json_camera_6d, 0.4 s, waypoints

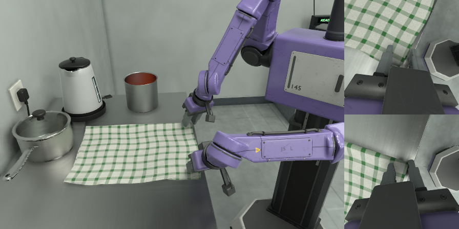R 66 25 1026, -26 61 75, 86 -20 47, 29. L 74 154 809, -25 36 90, 94 -11 31, 36. Camera 1478, -2 -86 -51
{"right": {"position": [0.066, 0.025, 1.026], "rotation": [-0.435, -0.765, 0.475, 0.862, -0.200, 0.467], "gripper": 0.029}, "left": {"position": [0.074, 0.154, 0.809], "rotation": [-0.211, -0.927, 0.311, 0.945, -0.112, 0.309], "gripper": 0.036}}

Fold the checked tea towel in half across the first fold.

{"right": {"position": [0.066, 0.035, 1.031], "rotation": [-0.436, -0.763, 0.478, 0.861, -0.199, 0.468], "gripper": 0.029}, "left": {"position": [0.074, 0.161, 0.814], "rotation": [-0.211, -0.927, 0.311, 0.945, -0.112, 0.309], "gripper": 0.036}}
